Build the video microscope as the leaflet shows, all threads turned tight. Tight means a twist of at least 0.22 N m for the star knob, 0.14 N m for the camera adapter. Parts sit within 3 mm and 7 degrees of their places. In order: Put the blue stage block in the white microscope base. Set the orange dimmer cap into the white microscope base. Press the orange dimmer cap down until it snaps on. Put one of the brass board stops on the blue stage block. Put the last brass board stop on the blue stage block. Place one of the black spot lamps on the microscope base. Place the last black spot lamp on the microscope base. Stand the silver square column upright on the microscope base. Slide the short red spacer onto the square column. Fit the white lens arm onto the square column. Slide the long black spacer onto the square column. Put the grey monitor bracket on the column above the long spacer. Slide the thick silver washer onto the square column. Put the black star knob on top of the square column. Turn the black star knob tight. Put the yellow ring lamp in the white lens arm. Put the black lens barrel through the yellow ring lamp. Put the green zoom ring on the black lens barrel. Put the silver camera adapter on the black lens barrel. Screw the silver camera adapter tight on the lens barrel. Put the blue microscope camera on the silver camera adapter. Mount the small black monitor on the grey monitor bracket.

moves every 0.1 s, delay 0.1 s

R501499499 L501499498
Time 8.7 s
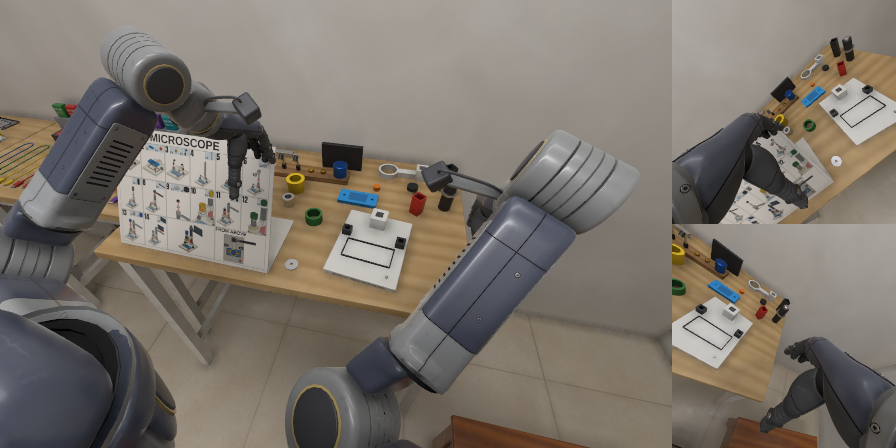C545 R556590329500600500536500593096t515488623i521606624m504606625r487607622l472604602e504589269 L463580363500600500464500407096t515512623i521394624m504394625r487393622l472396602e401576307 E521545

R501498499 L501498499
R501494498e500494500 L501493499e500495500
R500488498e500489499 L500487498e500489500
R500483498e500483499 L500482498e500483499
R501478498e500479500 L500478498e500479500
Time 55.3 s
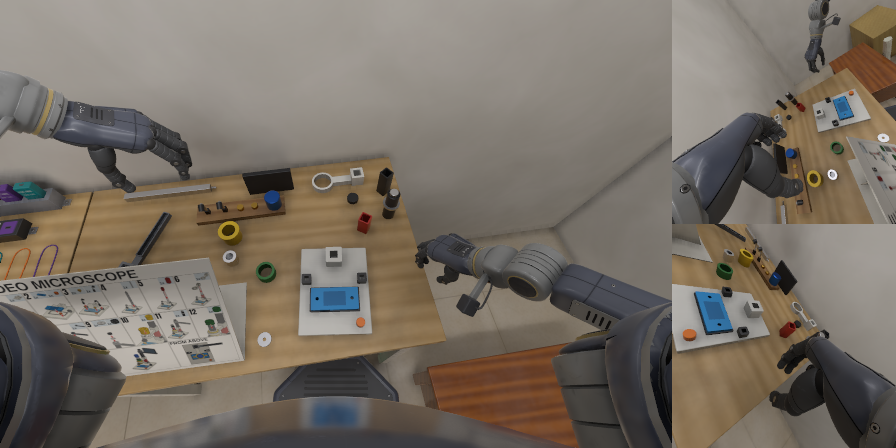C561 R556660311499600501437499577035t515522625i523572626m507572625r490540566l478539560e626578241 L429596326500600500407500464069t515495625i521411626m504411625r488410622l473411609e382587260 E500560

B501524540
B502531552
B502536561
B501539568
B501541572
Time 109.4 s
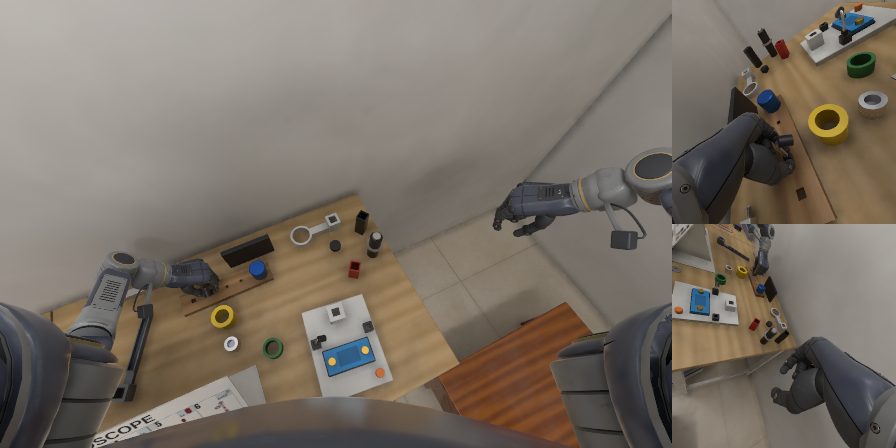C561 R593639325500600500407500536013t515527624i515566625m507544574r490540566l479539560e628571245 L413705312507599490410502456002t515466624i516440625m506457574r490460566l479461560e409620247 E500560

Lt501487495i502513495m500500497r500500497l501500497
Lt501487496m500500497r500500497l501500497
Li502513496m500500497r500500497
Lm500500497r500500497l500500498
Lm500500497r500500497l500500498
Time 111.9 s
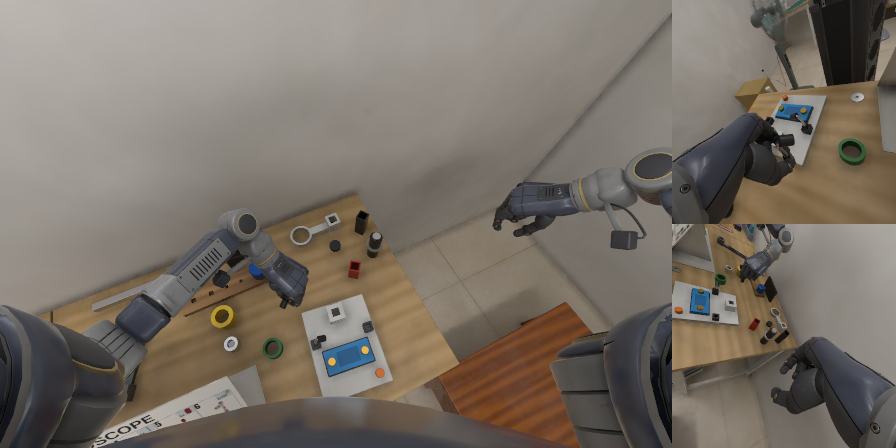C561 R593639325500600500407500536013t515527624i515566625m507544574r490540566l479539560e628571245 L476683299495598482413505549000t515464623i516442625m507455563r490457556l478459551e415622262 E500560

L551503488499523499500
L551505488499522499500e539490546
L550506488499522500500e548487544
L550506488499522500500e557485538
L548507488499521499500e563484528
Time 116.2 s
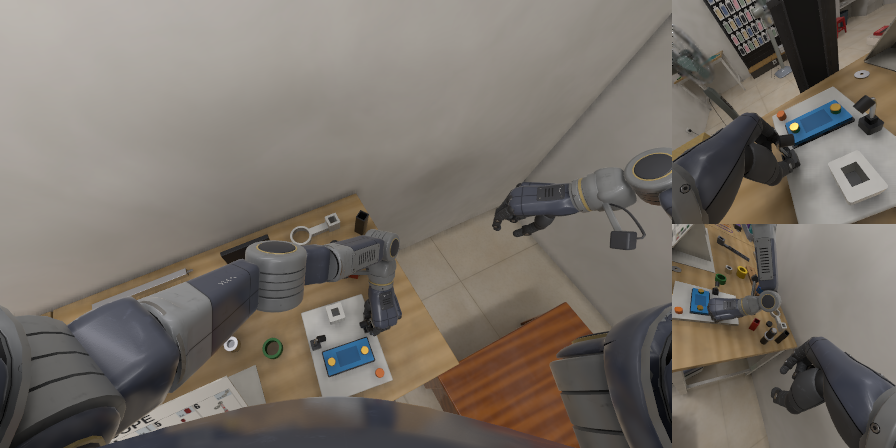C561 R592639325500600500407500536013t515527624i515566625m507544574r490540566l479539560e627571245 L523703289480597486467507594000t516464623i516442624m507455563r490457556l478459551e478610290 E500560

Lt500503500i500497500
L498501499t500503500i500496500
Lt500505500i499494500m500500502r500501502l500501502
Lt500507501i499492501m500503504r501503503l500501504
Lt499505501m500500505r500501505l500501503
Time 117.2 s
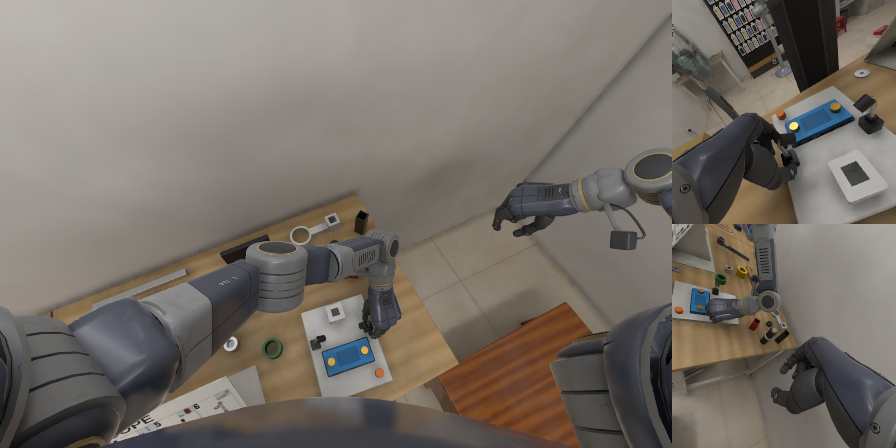C561 R592639325500600500407500536013t515527624i515566625m507544574r490540566l479539560e627571245 L522703289480597486467507594014t515474625i515433625m506456572r490459563l479461559e478610289 E500560

Lr500501501
Lr500501501
L500492500
L503480502r500501501
L503470503500499500500
L500466504500498500500e474497516
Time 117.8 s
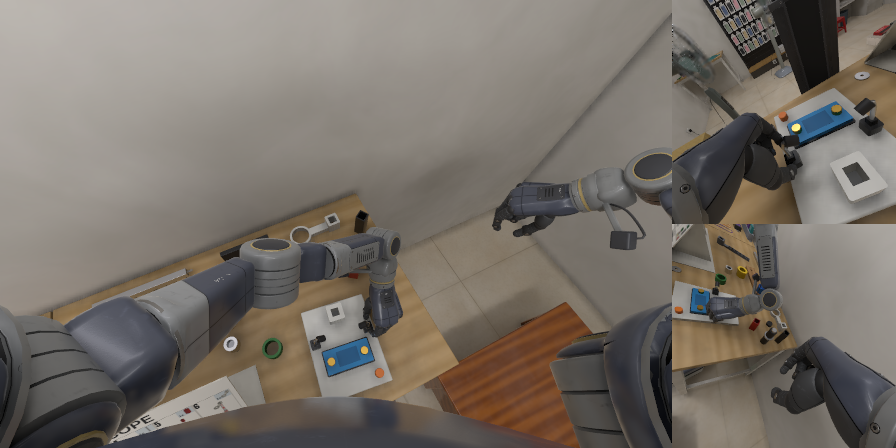C561 R592639325500600500407500536013t515527624i515566625m507544574r490540566l479539560e627571245 L523699290480597486467507594014t515474625i515433625m506457574r490460566l478461559e474610292 E500560

L489469505500495499500e462501512
L472474505501490499500e445512501
L459479506501486498500e435517489
L453480506501484498500e435516480
L451480506502483498500e440513472
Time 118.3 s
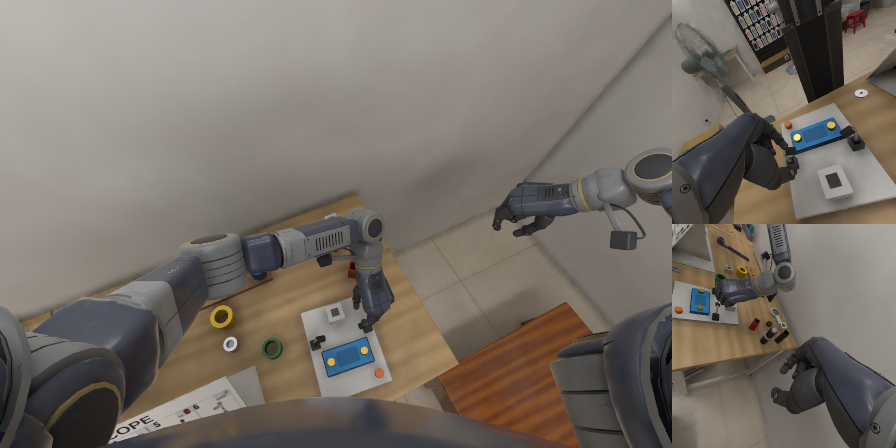C561 R592639325500600500407500536013t515527624i515566625m507544574r490540566l479539560e627571245 L516685292483597485457506590014t515474625i515433625m506457574r490460566l478461559e448614293 E500560

L450480506502482499500e447512464
L450480507502482499500e455510459
L449480507502482499500e462507458
L448480507502482499500
L448480507502482500500
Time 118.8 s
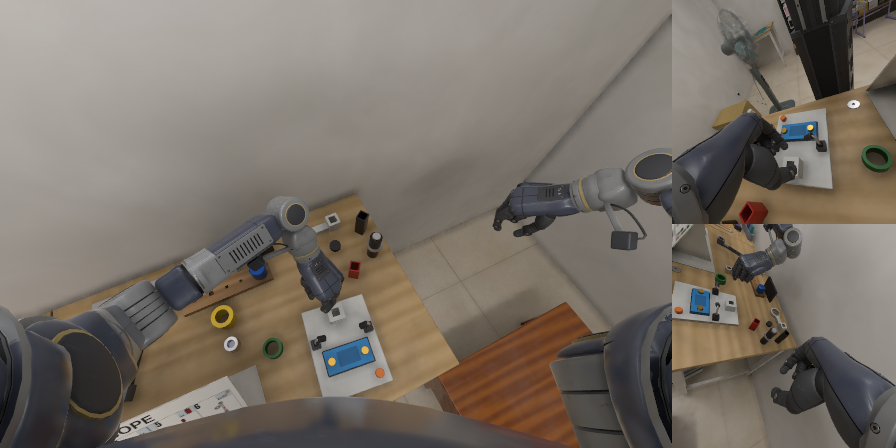C561 R593639325500600500407500536013t515527624i515566625m507544574r490540566l479539560e628571245 L491674297492598485430505571014t515474625i515433625m506457574r490460566l478461559e421621273 E500560

L448480507502482500500
L447481507502482500500
L448481507502482500500e483495470
L448480507503482500500e479490475
L449480506503482500500e477486478
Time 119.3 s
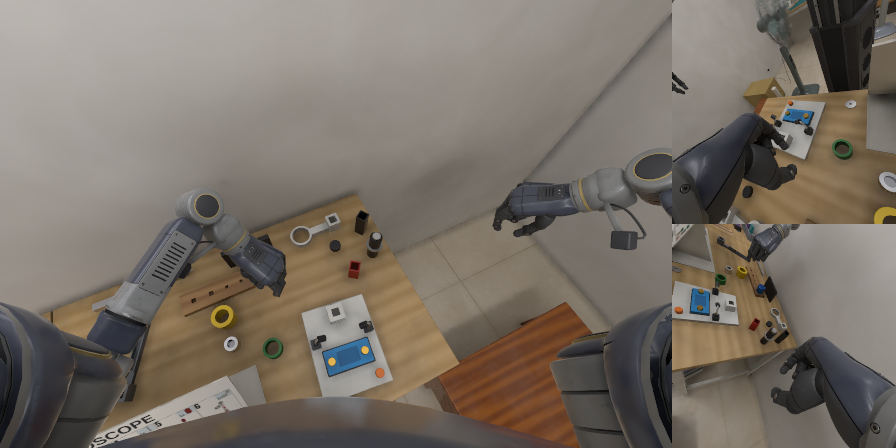C561 R593639325500600500407500536013t515527624i515566625m507544574r490540566l479539560e628571245 L461663302499599488408504539014t515474625i515433625m506457574r490460566l478461559e410621252 E500560

L449481506502482500500e475482480
L449481506502482501500e480484482
L449480507503482501500e487488483
L450480507503482501500
L450480506502482501500
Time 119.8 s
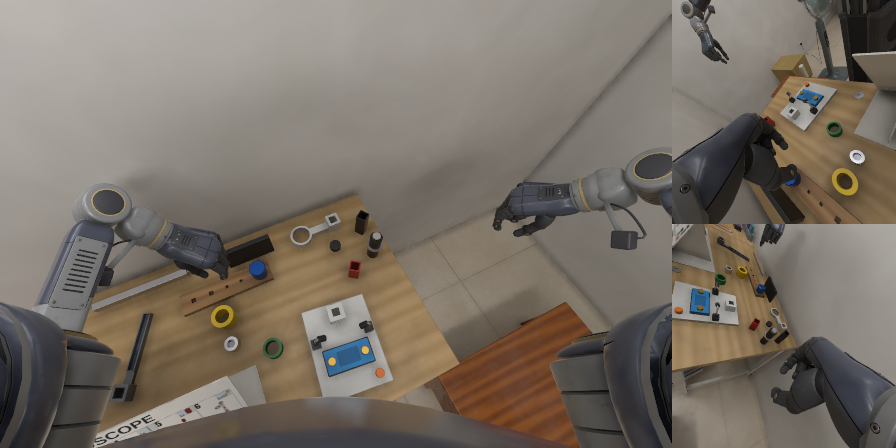C561 R593639325500600500407500536013t515527624i515566625m507544574r490540566l479539560e628571245 L433652306502600494400502506014t515474625i515433625m506457574r490460566l478461559e400613240 E500560

L451481506502482501500
L451481507503482502500
L454482506503483502500e489487495
L462485505502486501500
L474489503501491501500
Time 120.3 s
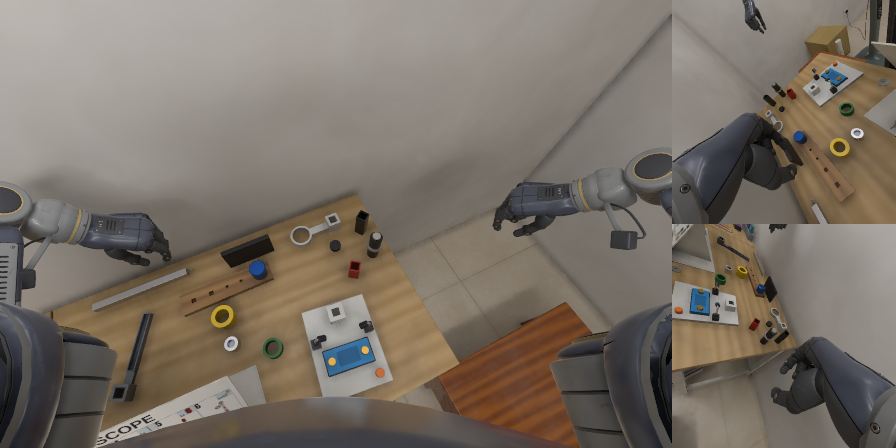C561 R593639326500600500407500536013t515527624i515566625m507544574r490540566l479539560e628571245 L409642310501600498403501475014t515474625i515433625m506457574r490460566l478461559e395608235 E500560

L488495501501496501500
L497498500
hold
hold
hold
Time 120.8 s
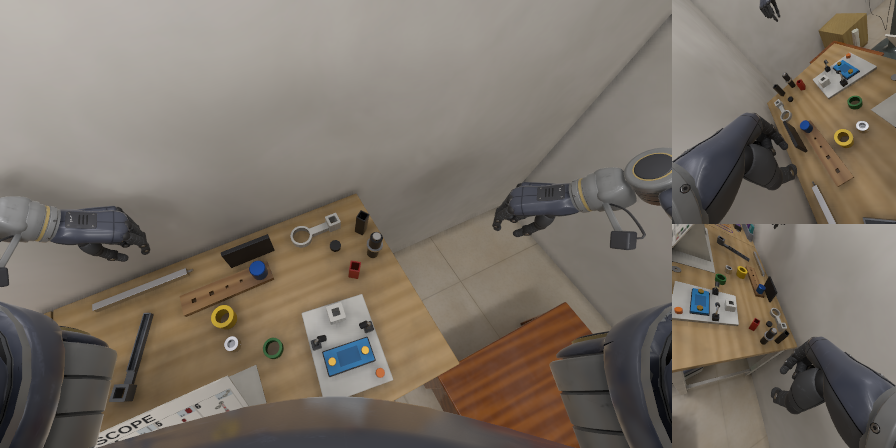C561 R593639326500600500407500536013t515527624i515566625m507544574r490540566l479539560e628571245 L400638312500600500407500464014t515474625i515433625m506457574r490460566l478461559e393606235 E500560

L500500498
L501501498
hold
hold
hold
B500502504
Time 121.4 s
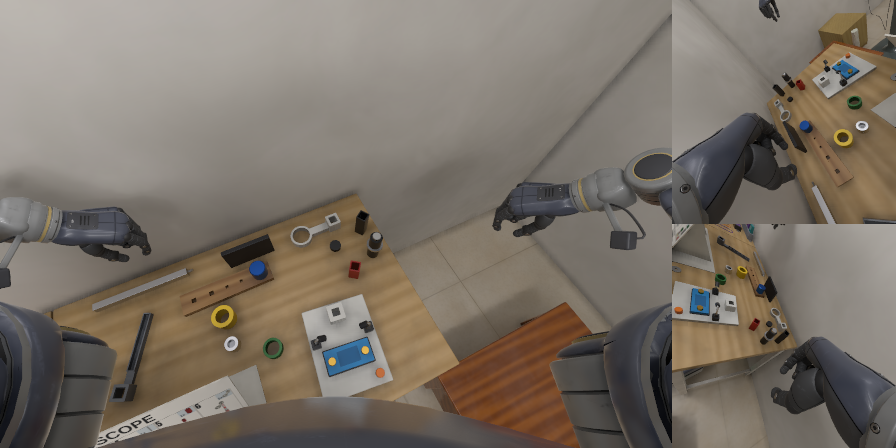C561 R593639326500600500407500536013t515527624i515566625m507544574r490540566l479539560e628571245 L400639311500600500407500464014t515474625i515433625m506457574r490460566l478461559e394607235 E500560

B500506512
B500513523
B499519534
B498524545
B498528554
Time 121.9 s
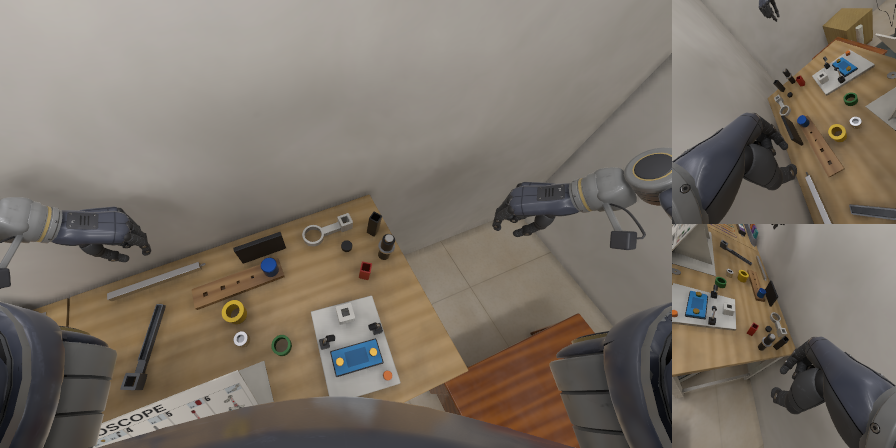C561 R592639326500600500407500536013t515527624i515566625m507544574r490540566l479539560e626571245 L399638311500600500407500464014t515474625i515433625m506457574r490460566l478461559e392606235 E500560

B498533561
B498536567
B497538573
B497540576
B496541578
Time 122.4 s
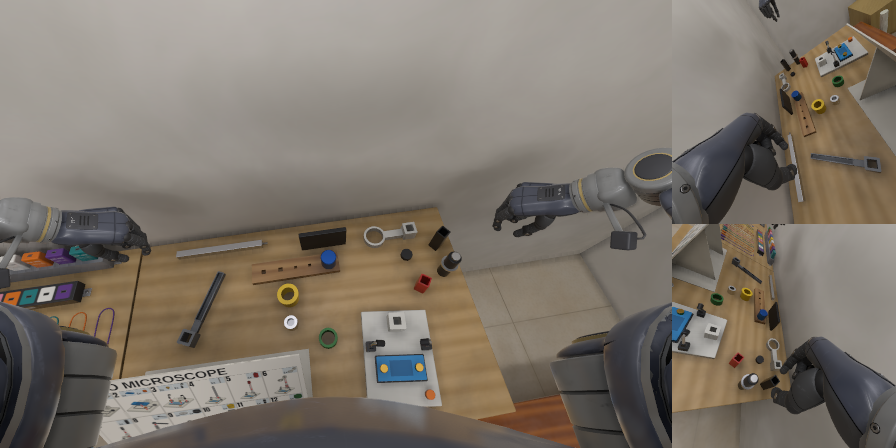C561 R593639325500600500407500536013t515527624i515566625m507544574r490540566l479539560e628571245 L400639311500600500407500464014t515474625i515433625m506457574r490460566l478461559e393606234 E500560

B496541578
B496540577
B497539573
B497536568
B498533562
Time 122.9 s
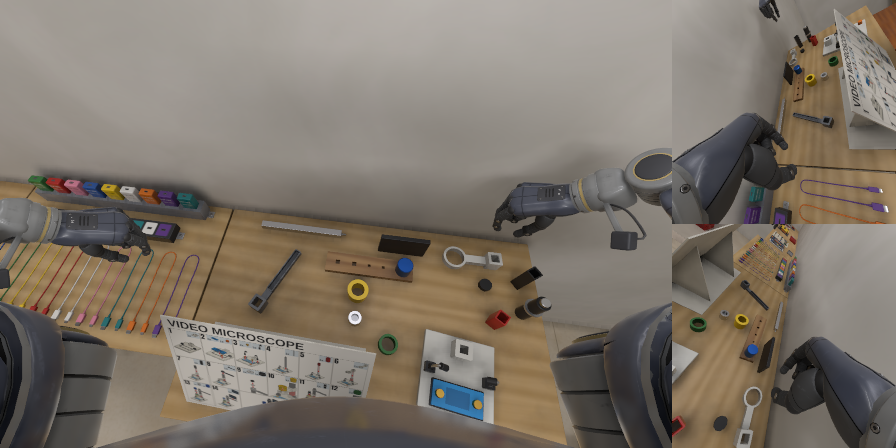C561 R593639325501600500407501536013t515527624i515566625m507544574r490540566l479539560e628571245 L400639311500600500407500464014t515474625i515433625m506457574r490460566l478461559e394607234 E500560

B498529555
B499524546
B499519537
B500514526
B500508515
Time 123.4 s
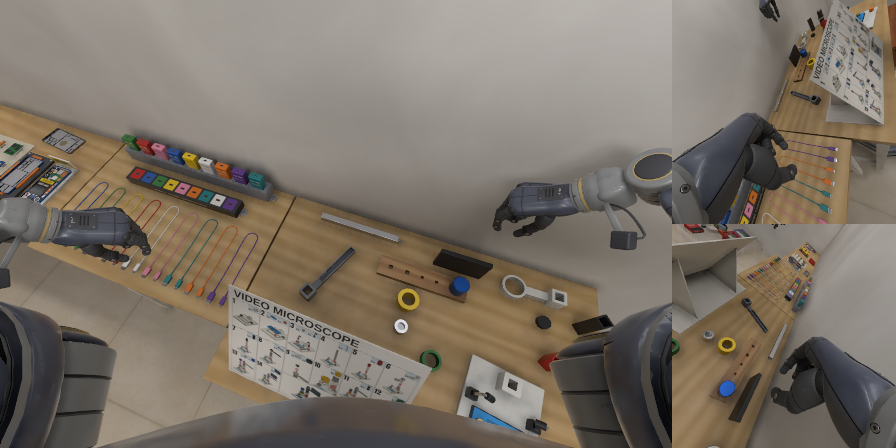C561 R593639325501600500407501536013t515527624i515566625m507544574r490540566l479539560e629571245 L400639311501600500407501464014t515474625i515433625m506457574r490460566l478461559e395607235 E500560

hold
hold
hold
hold
hold
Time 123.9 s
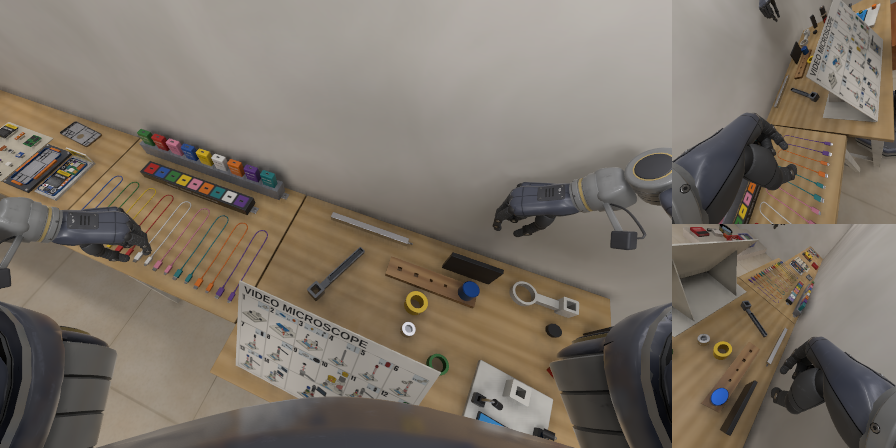C561 R593639326500600500407500536013t515527624i515566625m507544574r490540566l479539560e628571245 L400639311500600500407500464014t515474625i515433625m506457574r490460566l478461559e393607235 E500560

hold
Rt500499500i500501500
Rt499493502i500509502m499500508
Rt499480502i502521502m498508528
Rt500472501i505531500m497534546
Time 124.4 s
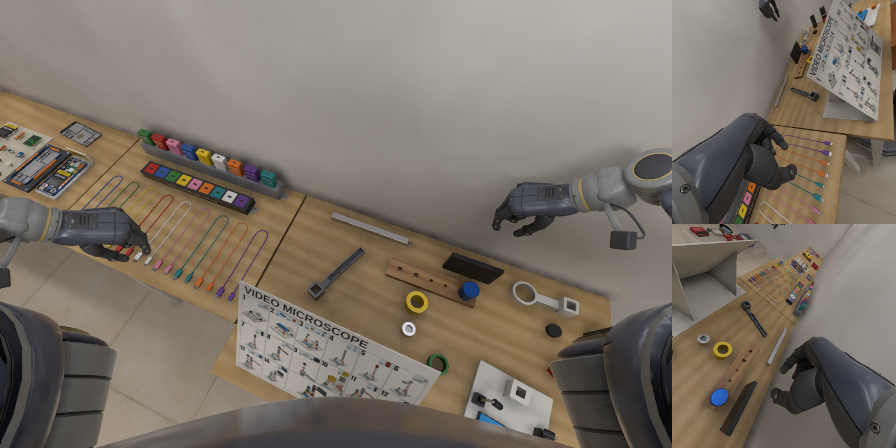C561 R593639325501600500407501536016t515525625i515569626m506543576r490540566l479539560e628571245 L400639311500600500407500464014t515474625i515433625m506457574r490460566l478461559e394606235 E500560

Rt501469497i505528497m499556539
Ri506518496m501546520
Ri504507498m503527503
Ri503503499m502514500
Rm501508500
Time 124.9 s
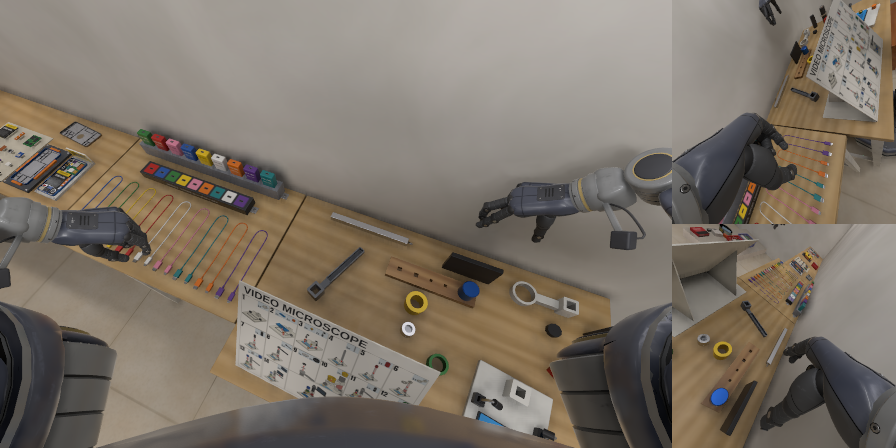C561 R593639326500600500407500536096t515489623i522603625m505598625r490540566l479539560e628571245 L400639311500600500407500464014t515474625i515433625m506457574r490460566l478461559e394607235 E500560

hold
R500500499t500506501i500498500m500498499
R492506503500505501500t500511501i500489500m500489499
R483514508501512501500t500515501i500490500m500488500
R474521513501518502500t500513500i500492499m500487500
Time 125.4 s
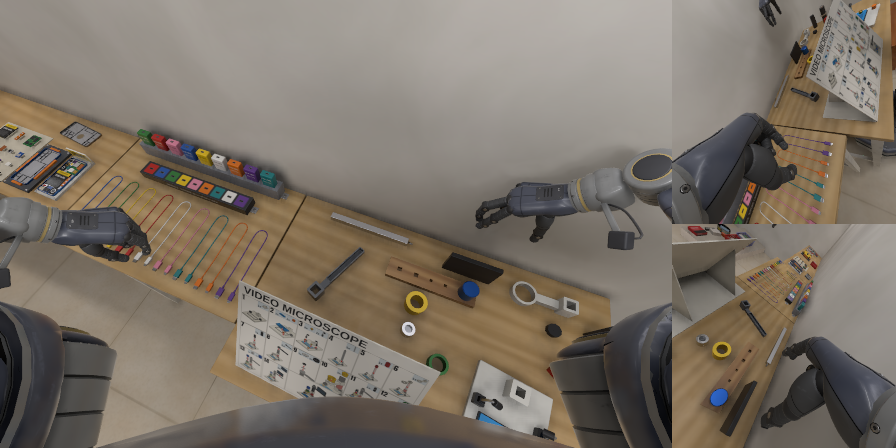C561 R591640326500600500408500539091t515494624i523599626m506602625r490540566l479539560e628572245 L400639311500600500407500464014t515474625i515433625m506457574r490460566l478461559e394607235 E500560

R468526516502522502500t499512500i500491500m500487501e497511507
R465529518502524502500t499513500i500489500m500488500e498507513
R466529518502525502500t500513500i500489500m500488500e498505519
R468526516503523502500t500511500i500490500m500488500e495512519
R471522514503520501500t500508500i500489500m500489500e491523514
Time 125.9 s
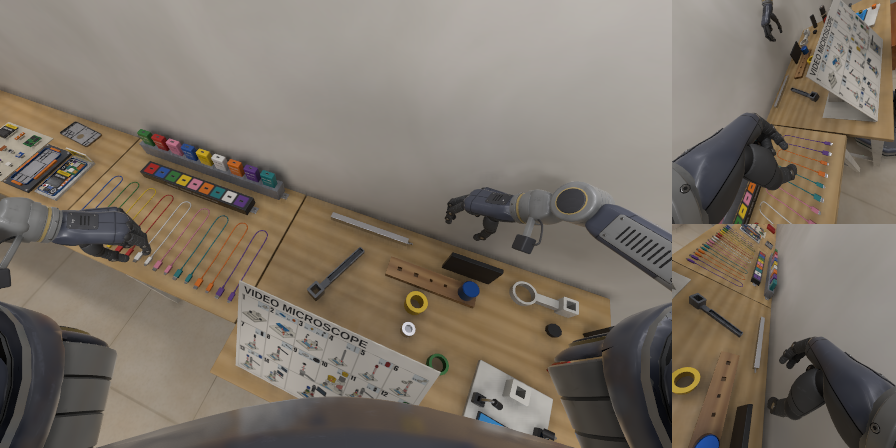C561 R575654336497600502431496572051t515515625i523582626m506581625r490540566l479539560e626577251 L400639311500600500407500464014t515474625i515433625m506457574r490460566l478461559e394607235 E500560

R472521513503518501500t500502499i500497499m500498499r500500499e484539506
R472522513503518502500t500501500i500496500m500497500r499500500
R473522514503520501500t500502500i500498500m500498500r499500500e462565491
R472524516503522500500t501509498i500494499m500494499r500500498l500500498e455562495
R468527518503524500500t500502500i500498500m500499500r501500500l501500500e447557500
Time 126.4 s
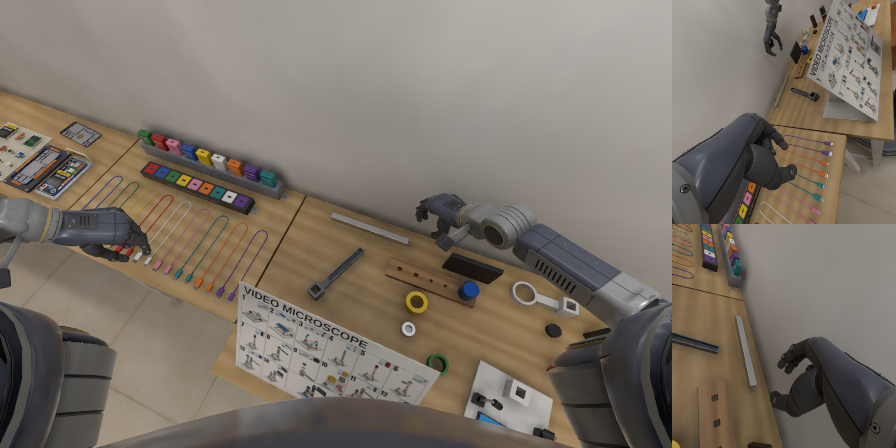C561 R560666343496600508457491590036t515522624i523573625m506572625r490540566l479539560e615601253 L400639311500600500407500464014t515474625i515433625m506457574r490460566l478461559e394607235 E500560

R466528519504524500500t500499500l500500501e434555499
R465528520504525500500l500500501e423550498
R469526516503523499500e429536502
R475524511502519499500e447520508
R479521509502516499500
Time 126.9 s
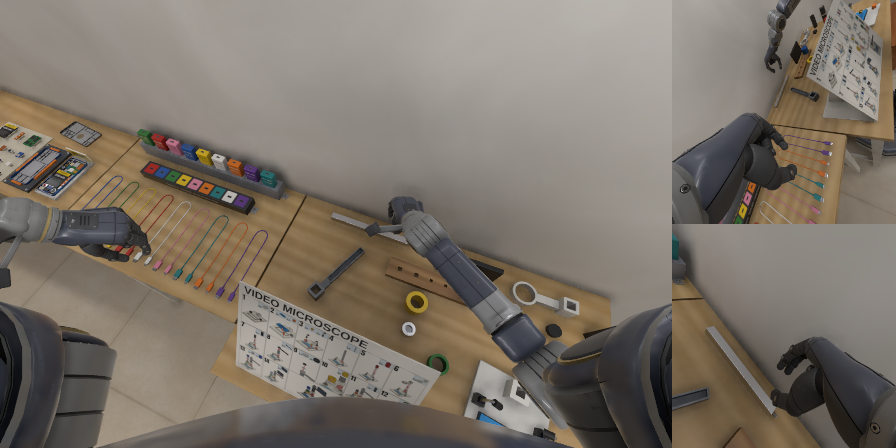C561 R542680354499599514500486599031t515524624i523570626m506570625r491540566l479539560e581627253 L400639311500600500407500464014t515474625i515433625m506457574r490460566l478461559e394607235 E500560

R480521509502515499500
R480522512502516499500
R479522514502516500500
R483521512503512500500
R491521507502506500500
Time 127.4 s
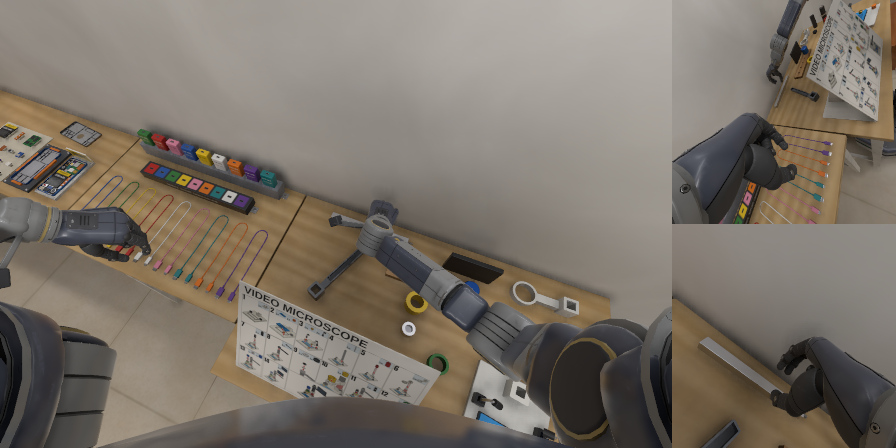C561 R530694361506599516532483593032t515524624i523570626m506570625r491540566l479539560e568626271 L400639311500600500407500464014t515474625i515433625m506457574r490460566l478461559e394607235 E500560

R498515502
hold
hold
R501500499500500500500
hold
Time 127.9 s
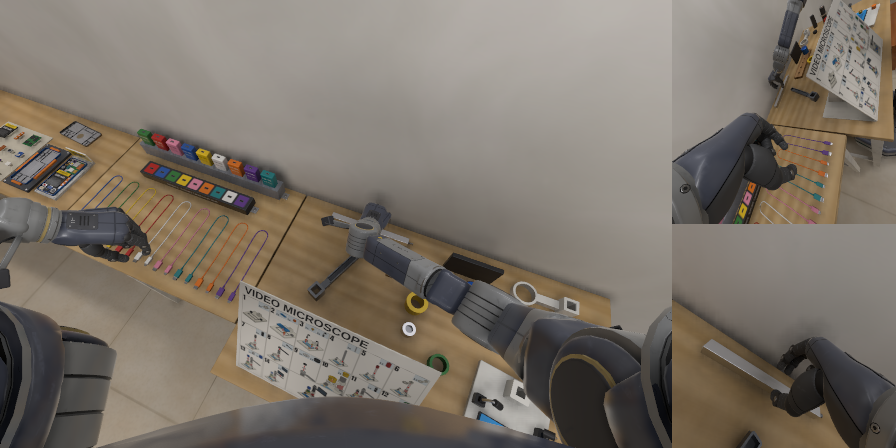C561 R527700363507598517537481591032t515524624i523570626m506570625r491540566l479539560e564624277 L400639311500600500407500464014t515474625i515433625m506457574r490460566l478461559e394607235 E500560

hold
R501499499
hold
R502501499
R503506500
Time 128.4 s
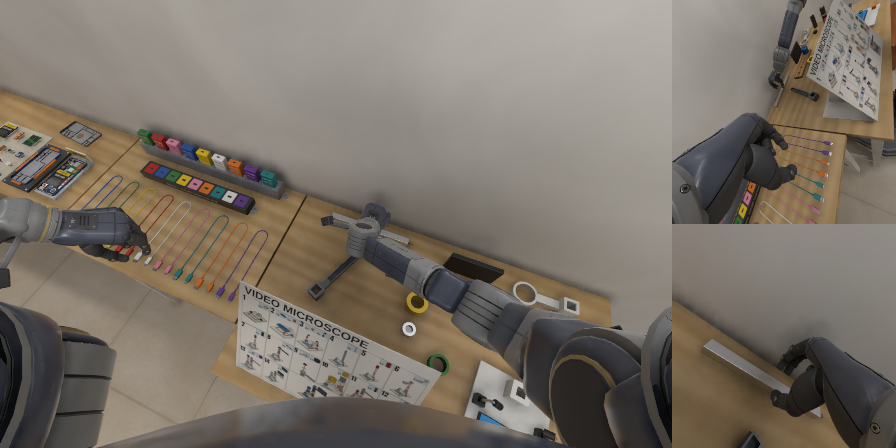C561 R527700363508598517537481591032t515524624i523570626m506570625r491540566l479539560e564624277 L400639311500600500407500464014t515474625i515433625m506457574r490460566l478461559e394607235 E500560

R504511501500500501500
R504516502
R503518503t500504500i500495500m500495500
R502515502
R502509501i500494500m500495500
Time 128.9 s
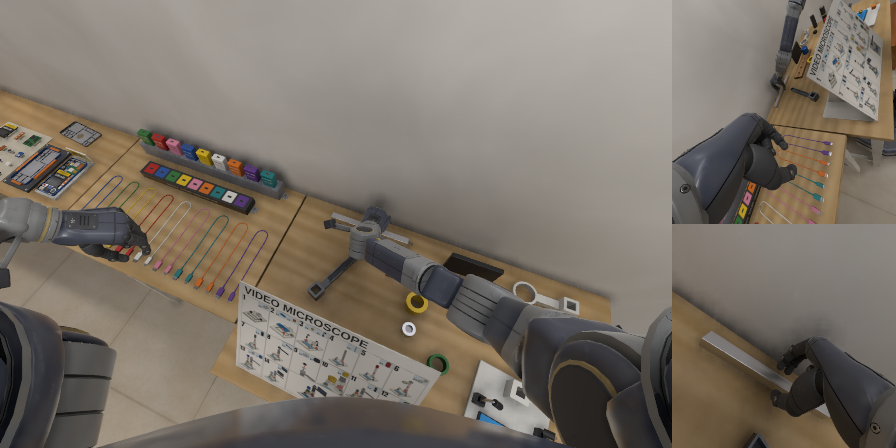C561 R529707364507598517538482591030t515524624i523569626m506569625r491540566l479539560e561623280 L400639311500600500407500464014t515474625i515433625m506457574r490460566l478461559e394607235 E500560

R502504500t500503501i500496500m500496500
hold
R501500498t500504500
Rt500503499i500497499m500498499
Rt501510497i499493498m500495498r500500498l500501498
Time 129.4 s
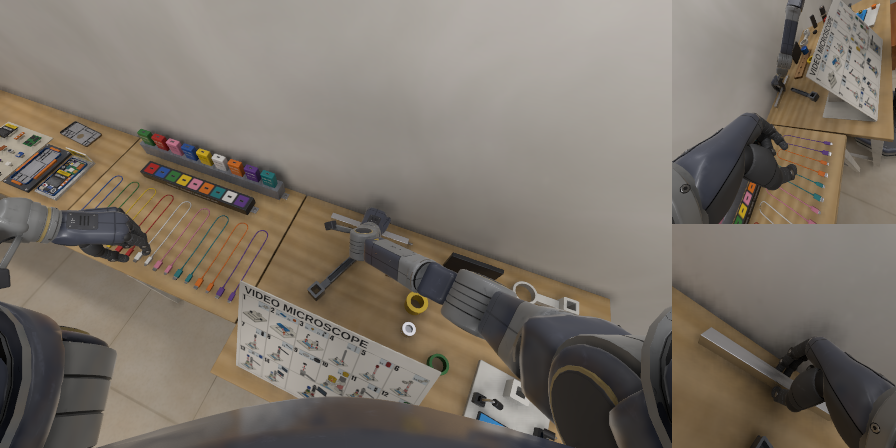C561 R529710365507598517538482591020t515529625i523563626m506563625r491540566l479539560e560623282 L400639311500600500407500464014t515474625i515433625m506457574r490460566l478461559e394607235 E500560

Rt502518494i499490497m500491496r500500497l501500497
Rt502520493i499489497m499490496l501500497
Rt502521493i498488496m499489496r500500497l501500498
Rt502520493r500500497l500500498
Rl500500498
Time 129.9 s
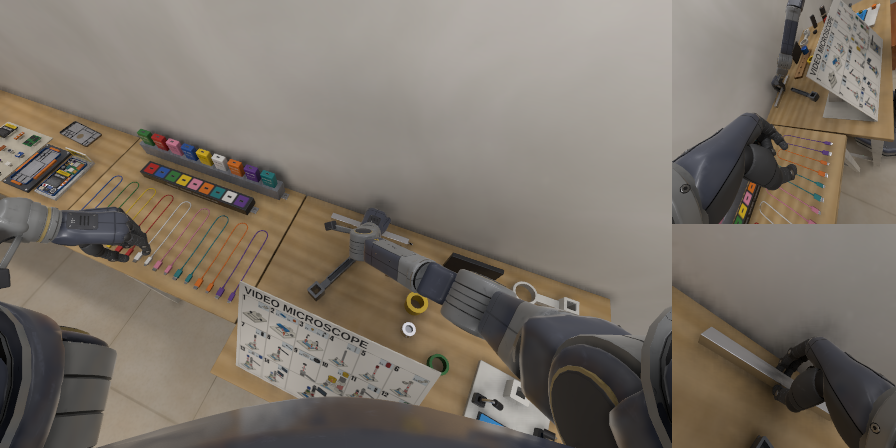C561 R529710365507598517538482591015t515531624i523561625m506562625r491540562l479539556e560623281 L400639311500600500407500464014t515474625i515433625m506457574r490460566l478461559e394607234 E500560

Rm500490496r499500497l500500498
hold
Rr500501497l500501498
hold
R502499499
Rr499501499l500501499
hold
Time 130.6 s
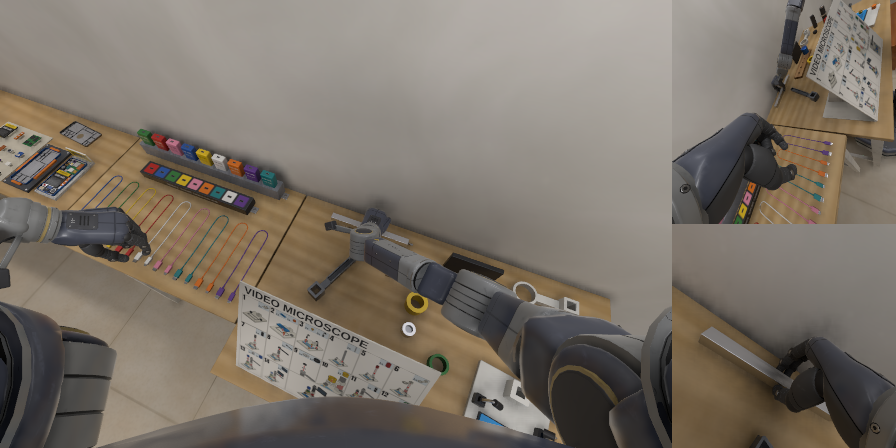C561 R529710365507598517538482591015t515531624i523561625m507561625r490541557l479540552e560623281 L400639311500600500407500464014t515474625i515433625m506457574r490460566l478461559e394607234 E500560

hold
R501488499r500501499l500501499
R501476498
R502468497500497498500e517503489
R503466492498494496500e518503486
R505462485496488492500e519506478
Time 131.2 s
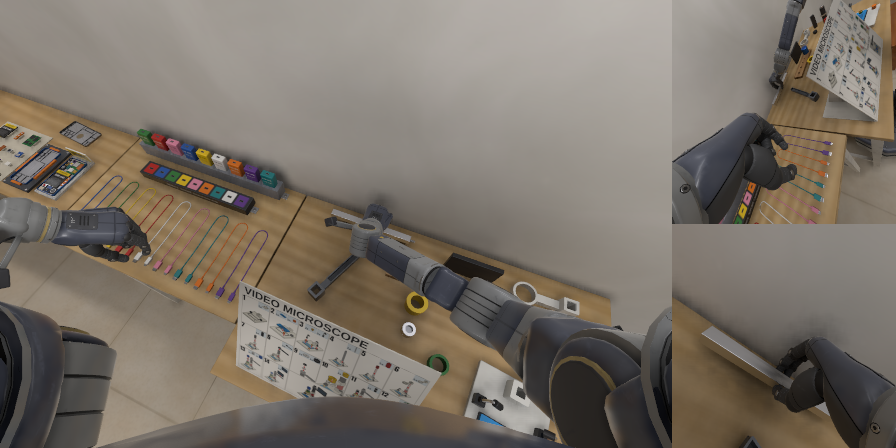C561 R529702364508598517536482592015t515531624i523561625m507561625r490542556l478542551e565624277 L400639311500600500407500464014t515474625i515433625m506457574r490460566l478461559e394607234 E500560

R507459479495482488500e519508470
R507456477496479486500e516508467
R507455475497478485500e512506467
R508455475498478484500e509504467
R508455475500478484500e512501472
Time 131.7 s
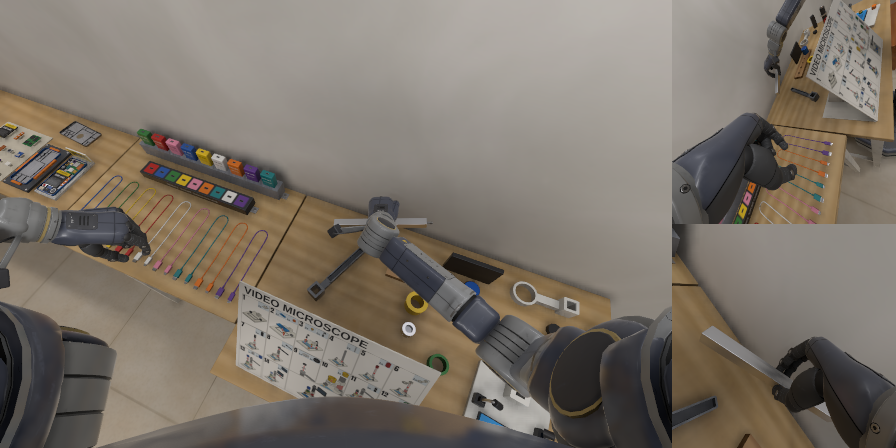C561 R532682355522597514506484599015t515531624i523561625m507561625r490542556l478542551e573628261 L400639311500600500407500464014t515474625i515433625m506457574r490460566l478461559e394606234 E500560

R508455475501478484500e525494483
R509456474502478485500e540486496
R510458473503478485500
R510458473504478485500
R510458473505478485500
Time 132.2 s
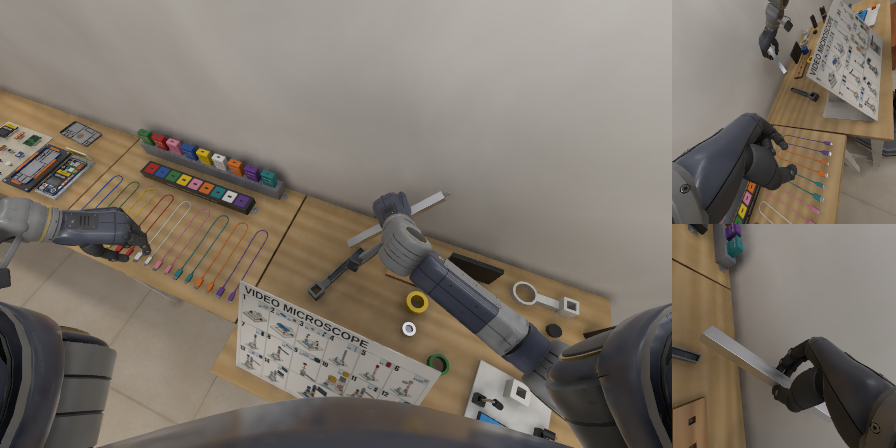C561 R537658342540587529462487592015t516531624i523561625m507561625r490542556l478542551e590623253 L400639311500600500407500464014t515474625i515433625m506457574r490460566l478461559e394607235 E500560

R509460473506479486500
R507467478506483489500
R506475484505488493500
R503486491503493496500
hold
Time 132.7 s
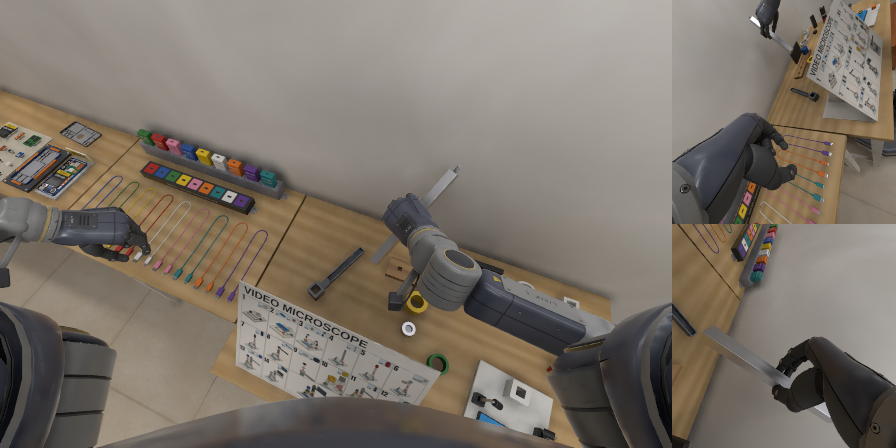C561 R542636330544571555428492569015t516531624i523561625m507561625r490542556l478542551e610606254 L400639311500600500407500464014t515474625i515433625m506457574r490460566l478461559e394606235 E500560

R500499500500500500500
Rt500520493r500501500
hold
B498496494
B495489485
